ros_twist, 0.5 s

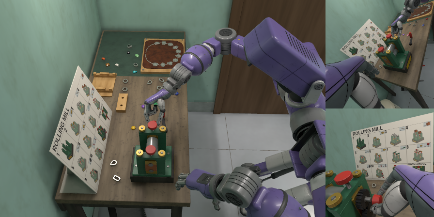R 605 -60 145, 0 71 -71, 100 0 1, 8, tips 15 31 124, 15 63 125, 7 45 62, -10 43 55. L 448 310 273, 0 0 -100, -77 64 0, 96, tips 15 12 123, 21 -106 124, 4 -106 125, -13 -107 122. Base. Camera 539 722 1095, 2 -67 -74, -100 -3 -1

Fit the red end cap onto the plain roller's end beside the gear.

right_twist: {linear: {x: 0.000, y: 0.016, z: -0.001}, angular: {x: 0.00, y: 0.00, z: 0.00}}
right_gripper: {position: 0.000}
right_thumb: {thumb_x: 0.000, thumb_y: 0.000, thumb_z: 0.000}
right_index: {index_x: 0.000, index_y: 0.000, index_z: 0.000}
right_middle: {middle_x: 0.000, middle_y: 0.000, middle_z: 0.000}
right_ring: {ring_x: 0.000, ring_y: 0.000, ring_z: 0.000}
left_twist: {linear: {x: 0.000, y: 0.000, z: 0.000}, angular: {x: 0.00, y: 0.00, z: 0.00}}
left_gripper: {position: 0.096}
left_thumb: {thumb_x: 0.000, thumb_y: 0.000, thumb_z: 0.000}
left_index: {index_x: 0.000, index_y: 0.000, index_z: 0.000}
left_middle: {middle_x: 0.000, middle_y: 0.000, middle_z: 0.000}
left_ring: {ring_x: 0.000, ring_y: 0.000, ring_z: 0.000}
cmd_vel: {linear: {x: 0.000, y: 0.000}, angular: {z: 0.000}}
